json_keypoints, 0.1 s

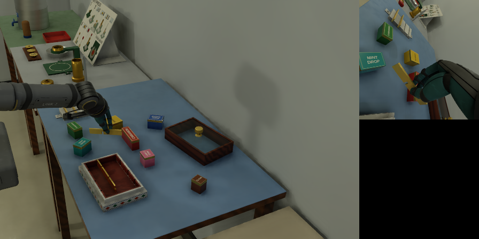R 465 -76 99, 23 -5 -97, 49 87 7, 0, tips 13 32 104, 20 45 105, 6 44 105. Base. Camera 153 -1139 771, 41 76 -50, 89 -46 3
{"arm": {"points": [438.0, -70.1, 216.0, 460.2, -84.9, 98.5, 470.0, -67.6, 99.9], "thumb": [13.0, 32.0, 103.6], "index": [19.9, 44.7, 104.6], "middle": [5.7, 44.0, 104.6]}, "base": [0.0, 0.0, 0.000]}

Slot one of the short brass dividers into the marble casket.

{"arm": {"points": [410.1, -143.9, 213.0, 434.6, -152.8, 95.5, 439.5, -133.4, 96.7], "thumb": [13.7, 41.3, 100.3], "index": [18.9, 40.6, 103.0], "middle": [5.1, 39.3, 102.2]}, "base": [0.1, 0.2, 0.000]}
